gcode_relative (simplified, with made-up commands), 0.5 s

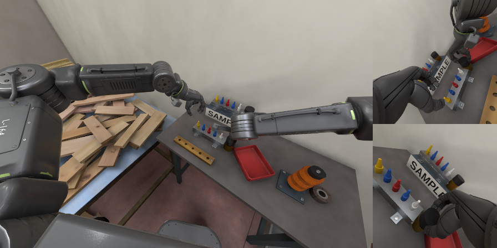R 486 -126 70, -1 2 -100, 94 -35 -2, 36, tips 11 15 104, 20 63 105, 5 63 105, -9 35 47, -18 34 43. L 520 45 172, 5 -6 -100, -56 82 -8, 27, tips 13 -19 104, 20 -59 105, 6 -59 105, -8 -34 56, -18 -33 50. Base. Camera 133 13 514, 67 12 -73, 17 -98 0

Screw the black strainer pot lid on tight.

T1 G91 G1 X0.7 Y-0.2 Z0.2 A-0.6 B-0.1 C-49.6 S20.8
T2 G91 G1 X-0.1 Y0.7 Z0.0 A0.0 B0.0 C0.0 S27.4
